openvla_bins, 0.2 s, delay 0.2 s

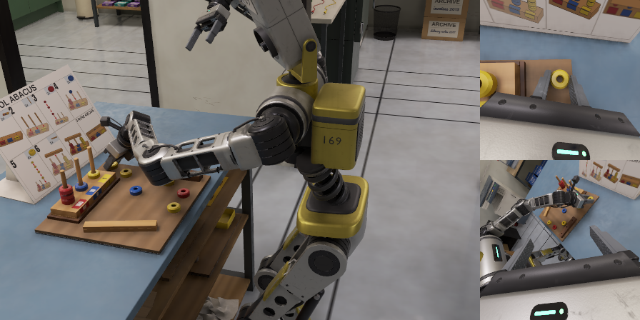R -125 -362 1765, -41 86 -32, -58 3 82, 110. L -398 9 1783, -50 55 66, 52 -42 74, 35. Base. Camera 885, -3 -88 -48

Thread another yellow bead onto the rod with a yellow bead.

128 128 128 128 128 128 255 124 108 105 128 122 125 58 128 128 128
